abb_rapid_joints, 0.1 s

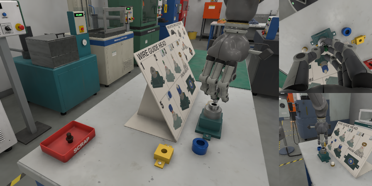R joints 56 20 -7 133 9 31 -102, 258 -333 991, 9 2 -100, 96 28 9, 9, tips 0 -15 175, 30 6 177, 0 17 179, -30 6 177. Torso joints 863. Base. Camera 671 30 1236, -33 -83 -46, -93 37 0
MoveAbsJ [56.3,19.9,-7.1,133.4,9.0,31.0,-102.1], vmax, fine, tool0;
g_MoveTo 8.6;
Set_thumb [0.0,-15.1,174.8];
Set_index [30.3,6.2,176.8];
Set_middle [0.0,16.8,179.2];
Set_ring [-30.3,6.4,176.8];
Set_torso [862.7];
Set_base [0.0,0.0,0.0];

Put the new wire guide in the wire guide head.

MoveAbsJ [56.7,20.8,-7.0,133.3,9.5,30.1,-102.3], vmax, fine, tool0;
g_MoveTo 0.0;
Set_thumb [0.0,-10.1,173.3];
Set_index [30.3,6.9,176.8];
Set_middle [0.0,7.8,176.2];
Set_ring [-30.3,6.9,176.8];
